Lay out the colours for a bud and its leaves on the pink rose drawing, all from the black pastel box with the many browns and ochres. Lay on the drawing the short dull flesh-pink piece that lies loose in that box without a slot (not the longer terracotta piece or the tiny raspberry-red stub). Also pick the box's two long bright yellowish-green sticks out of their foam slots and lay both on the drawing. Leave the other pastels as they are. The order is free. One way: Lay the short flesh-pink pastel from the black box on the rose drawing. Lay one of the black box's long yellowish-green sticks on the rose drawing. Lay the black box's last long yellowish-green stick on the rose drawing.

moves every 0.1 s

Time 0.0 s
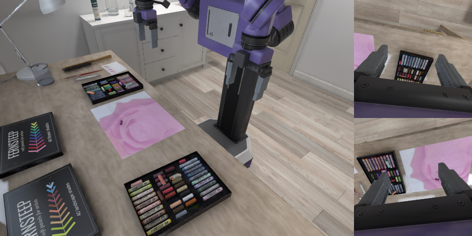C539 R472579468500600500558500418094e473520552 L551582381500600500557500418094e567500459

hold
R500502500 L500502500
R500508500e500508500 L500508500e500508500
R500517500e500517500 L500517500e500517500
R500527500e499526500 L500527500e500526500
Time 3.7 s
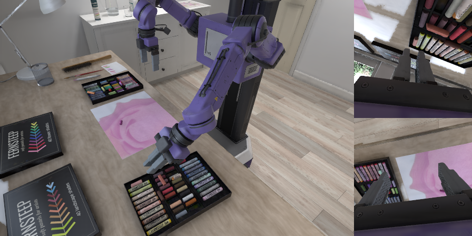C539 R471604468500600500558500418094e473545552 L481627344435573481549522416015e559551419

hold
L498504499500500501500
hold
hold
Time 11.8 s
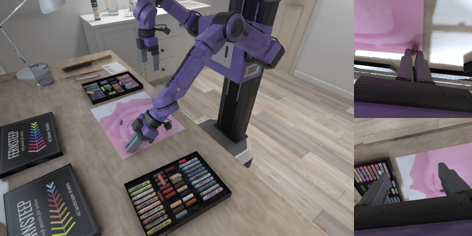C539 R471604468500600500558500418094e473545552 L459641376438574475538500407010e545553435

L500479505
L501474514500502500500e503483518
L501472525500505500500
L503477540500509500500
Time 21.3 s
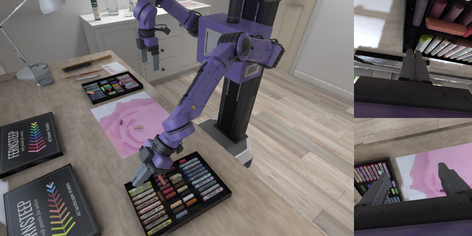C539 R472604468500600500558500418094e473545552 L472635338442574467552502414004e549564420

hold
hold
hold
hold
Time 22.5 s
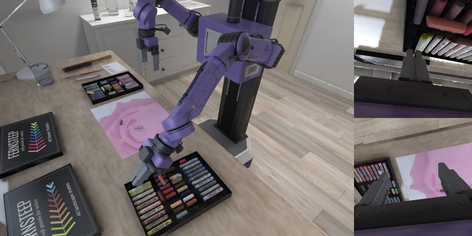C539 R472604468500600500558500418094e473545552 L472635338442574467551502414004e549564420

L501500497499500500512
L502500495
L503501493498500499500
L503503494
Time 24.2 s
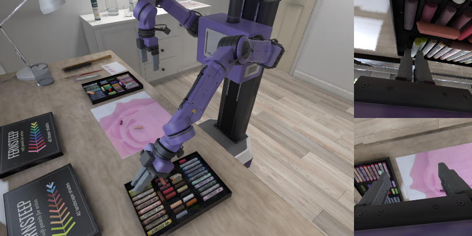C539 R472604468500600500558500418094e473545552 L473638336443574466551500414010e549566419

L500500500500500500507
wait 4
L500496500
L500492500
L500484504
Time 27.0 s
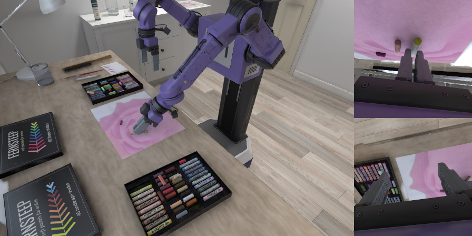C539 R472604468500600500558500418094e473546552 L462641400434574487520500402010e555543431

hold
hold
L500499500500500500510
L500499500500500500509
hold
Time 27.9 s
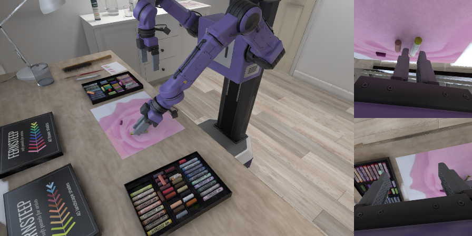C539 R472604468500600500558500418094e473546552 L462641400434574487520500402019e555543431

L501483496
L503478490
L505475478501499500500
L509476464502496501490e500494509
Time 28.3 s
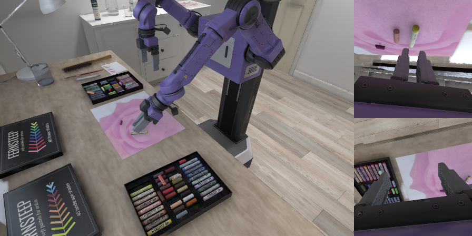C539 R471604468500600500558500418094e473546552 L462635398434574487520500402019e555540436

L512478450504493502500e501500499
L514481439506490502500e502504490
L516484432507488503500e502510481
L517488428508486503500
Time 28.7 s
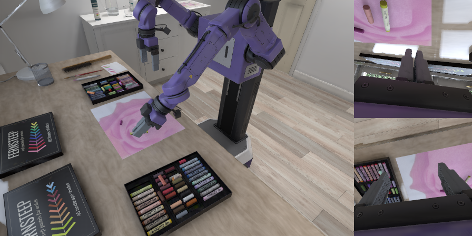C539 R472604468500600500558500418094e473546552 L466629382434574485528506404008e555541435

L518493427508485503500
L518496428509485503500
L517500432508486503500
L515503438507488503500
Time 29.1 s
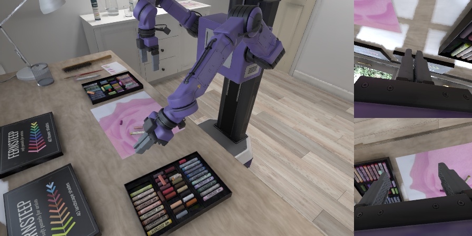C539 R472604468500600500558500418094e473546552 L471627360434573482542515410008e556547426

L513506446505490502500
L511508454503492501500
L509511465502495501500
L506513474
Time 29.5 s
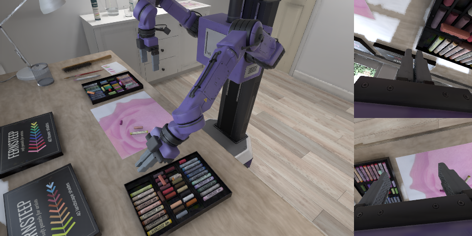C539 R472604468500600500558500418094e473546552 L475629345435573479549520415008e556555419

L504511485
hold
hold
hold
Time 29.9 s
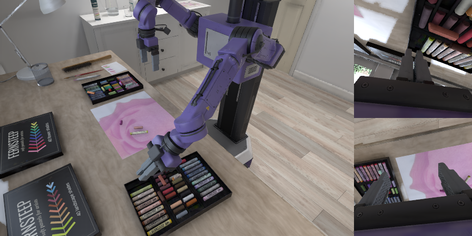C539 R472604468500600500558500418094e473546552 L476632341434573479550521416008e557558416

hold
hold
L494503496
L488505492
L485509490500499500500
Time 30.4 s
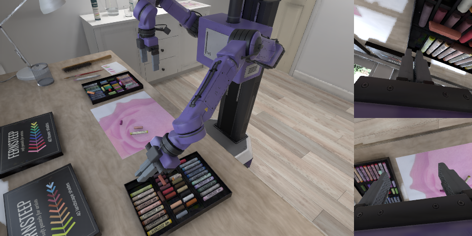C539 R472604468500600500558500418094e473546552 L474633340434573479550521416008e556560415

L486512491
L490513494
L495513497500500500500
L498511499
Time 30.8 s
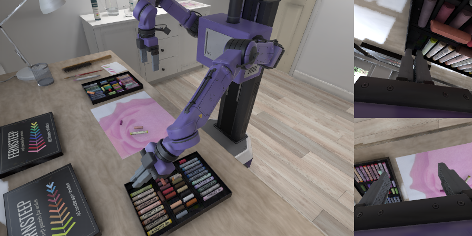C539 R471604468500600500558500418094e473546552 L471636338435573478551521416008e554567414

L500509500
L500506500
L500503500
L500502500
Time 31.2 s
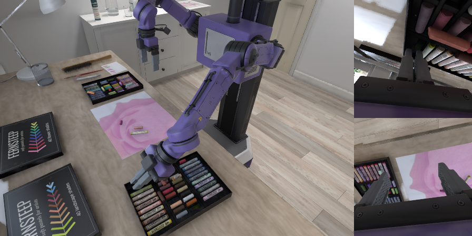C539 R472604468500600500558500418094e473546552 L471638338435573479551521416008e553569413

hold
hold
L500501500500500500510
hold
hold
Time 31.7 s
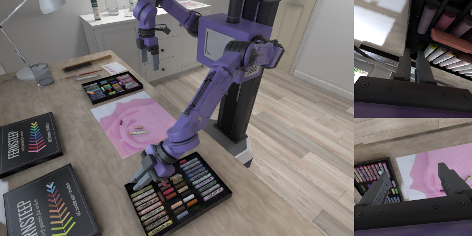C539 R472604468500600500558500418094e473546552 L471638338435572478551521416014e553569413

hold
hold
L500500501499500498500
L500499501496500497500e493496508
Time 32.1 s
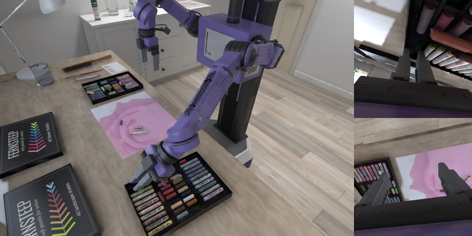C539 R472604468500600500558500418094e473546552 L471638338435573478551520416016e553569413

L500498501494500496500
L500498501493500495500
L500498501492500495500
L500498500492500495500
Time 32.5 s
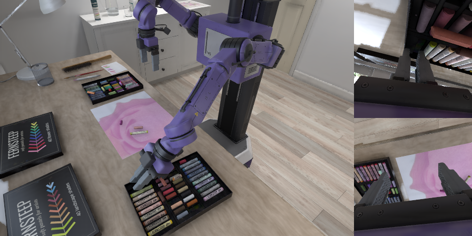C539 R472604468500600500558500418094e473545552 L471638338439574472552511415016e551567417

L500498500492500496500
L500498500493500496500
L500498500495500497500
hold
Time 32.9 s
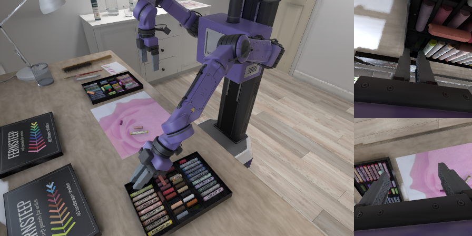C539 R471604468500600500558500418094e473545552 L471638338442574467552503415015e549566419

hold
L501498498
hold
L502498497
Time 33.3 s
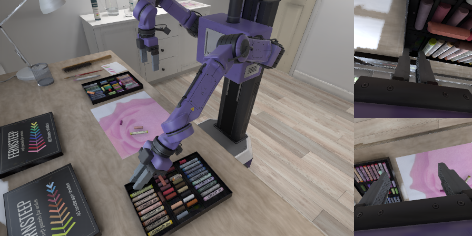C539 R472604468500600500558500418094e473545552 L471637338442574466552502415016e549565420

L502499497
L502500496
L502501496
L502501496
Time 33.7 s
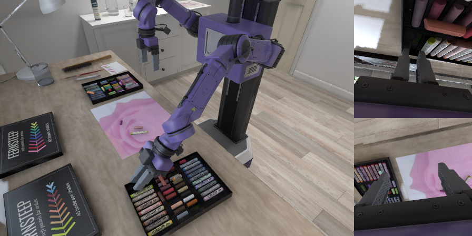C539 R472604468500600500558500418094e473545552 L472636337442574467552502414018e549566419

L502501497
L502501497
hold
L501499499
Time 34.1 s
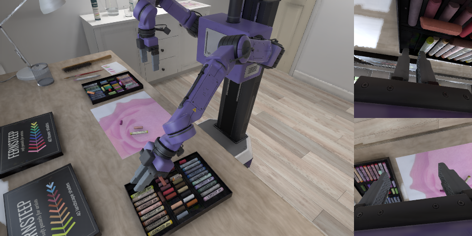C539 R472604468500600500558500418094e473545552 L473636336442574467552502414018e550566419

L501497499
L500495500
hold
hold
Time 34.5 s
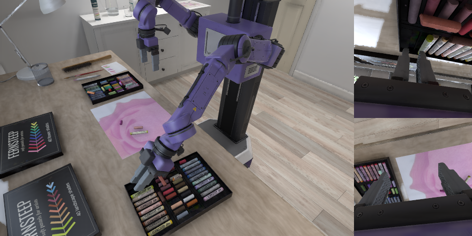C539 R472604468500600500558500418094e473545552 L473635336442574467552502415018e550565419

L500498500
hold
hold
L503499495499500499497
L506499491498500499497
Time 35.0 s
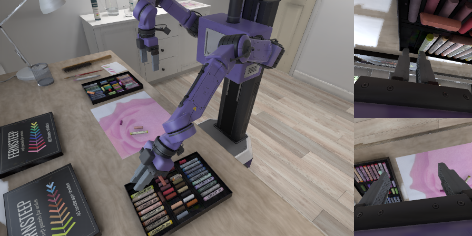C539 R472604468500600500558500418094e473545552 L473635336442574467552502414015e550565419

L507501487
L507504488498501499500
L505506491
L503507495
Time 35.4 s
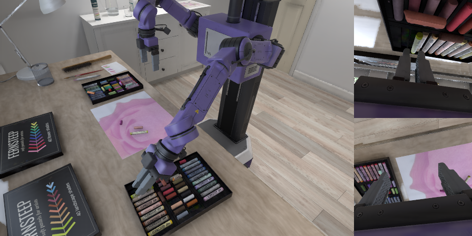C539 R472604468500600500558500418094e473545552 L475636332443574466551500414015e551567417

L501506498
L500505500
L500504500
hold
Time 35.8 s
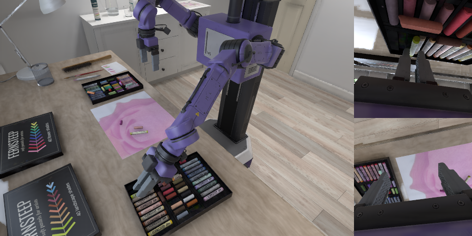C539 R472604468500600500558500418094e473545552 L475637332443574465551499414015e551568416

hold
hold
hold
hold
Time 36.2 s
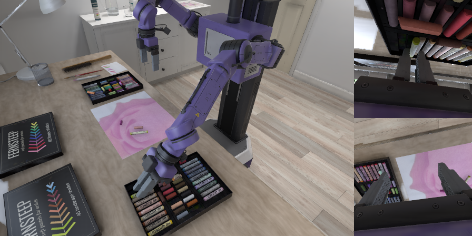C539 R472604468500600500558500418094e473545552 L475638332443574465551499414015e551569416

hold
L500500500500500500494
hold
hold
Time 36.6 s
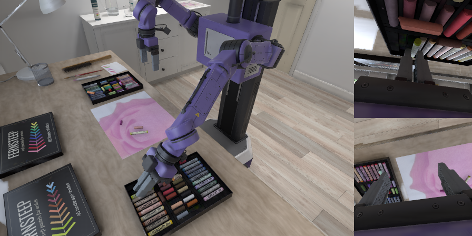C539 R472604468500600500558500418094e473545552 L475638332443574465551499414010e551569416

L500500500500500500497
hold
hold
L500496500
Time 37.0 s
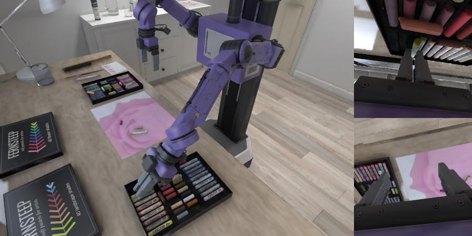C539 R472604468500600500558500418094e473545552 L475638332443574465551499414009e551569416

L500492501
L500484504
L499479509
L496476521500501500500
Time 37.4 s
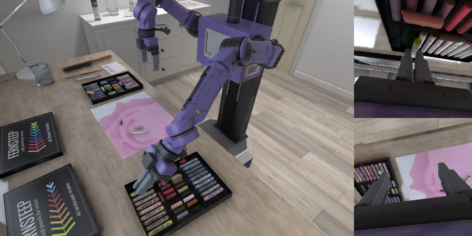C539 R471604468500600500558500418094e473545552 L475635332443574465551499414009e551566417

L494477533500502500500
L491481549500505500500e498461530
L489485560500508500500e500460532
L487492569500511500500e503462532
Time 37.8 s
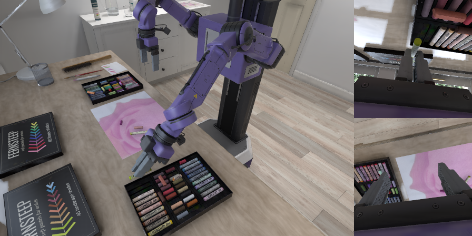C539 R472604468500600500558500418094e473546552 L473629342442574467549499413009e550555425

L487497573500513500500e506466528
L487504575501514500500
L487508575501514499500
L487512572501513499500
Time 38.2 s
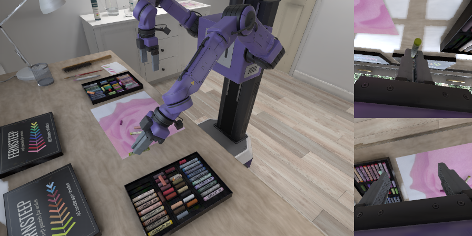C539 R472604468500600500558500418094e473546552 L468628366437574475536500407009e552546432

L488515567500512499500
L490519559500510500500
L492520550500507500500
L494522539
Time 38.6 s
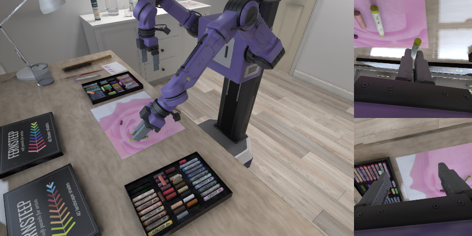C539 R471604468500600500558500418094e473546552 L465633384436574482526499403009e554542434

L495521529
L497520519e499506492
L498517511501501500500
hold
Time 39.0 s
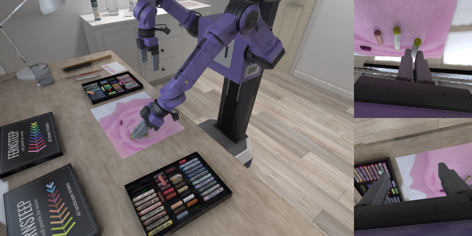C539 R471604468500600500558500418094e473546552 L463639392435574483524499403009e554544432

L500506503
hold
hold
hold
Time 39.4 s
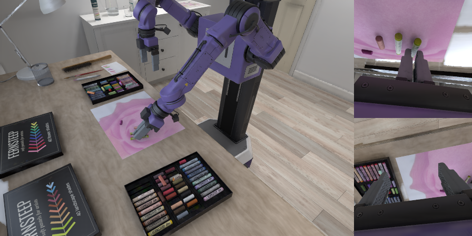C539 R472604468500600500558500418094e473546552 L463641393435574484523500403009e554544431

hold
L500500499500500500509
hold
hold
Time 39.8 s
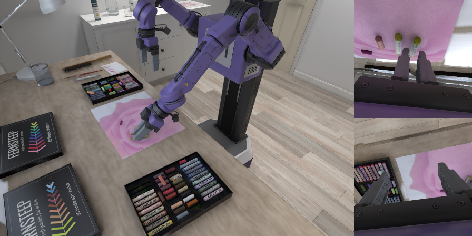C539 R472604468500600500558500418094e473546552 L463641392435574484523500403018e554544431

hold
L500497500
L500493500
L501486501
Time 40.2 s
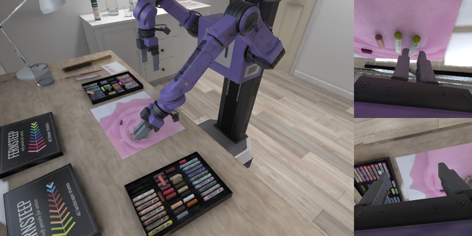C539 R471604468500600500558500418094e473546552 L463640392435575484523500403018e554544432

L502480501
L506474502
L512468503
L518464504500500500540
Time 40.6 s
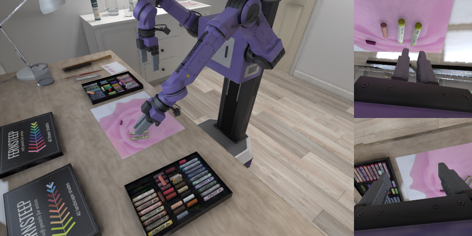C539 R471604468500600500558500418094e473546552 L465632393435574484523500403023e556540436

L525461506500500500540e522471524
L530463507500500500522e525471524
L532466508e527473523
L531472508e526476519
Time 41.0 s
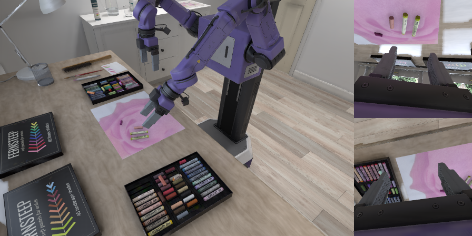C539 R472604468500600500558500418094e473546552 L474621395435574484523500403060e563531443

L528477507e524481516
L521483505e519486512
L513490503
hold
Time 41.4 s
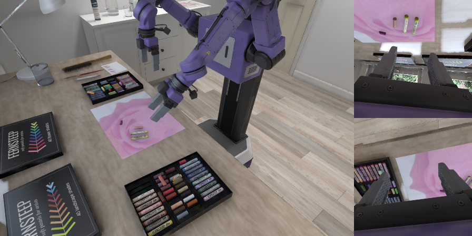C539 R472604468500600500558500418094e473546552 L480616397435574484523500403060e569526447

hold
hold
hold
hold
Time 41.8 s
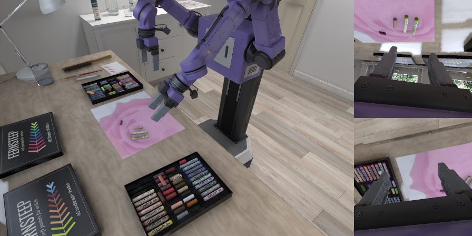C539 R471604468500600500558500418094e473546552 L480616397435574484523500403060e570526447

hold
hold
hold
hold
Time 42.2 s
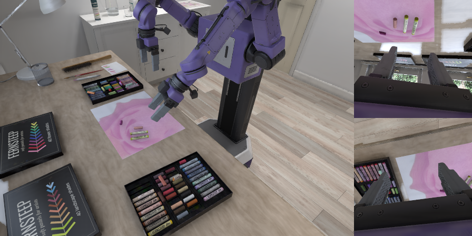C539 R472604468500600500558500418094e473546552 L480616397435574484523500403060e570526447

hold
hold
hold
hold
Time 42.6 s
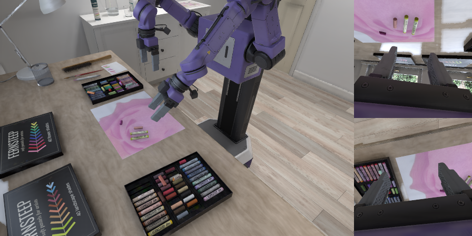C539 R472604468500600500558500418094e473546552 L480616397435574484523500403060e569526447

hold
hold
hold
hold
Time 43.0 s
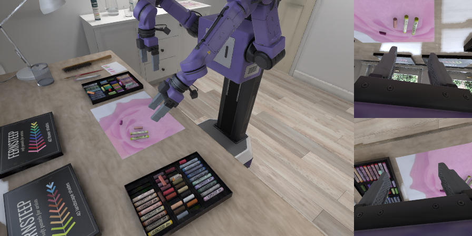C539 R472604468500600500558500418094e473546552 L480616397435574484523500403060e569526447

done
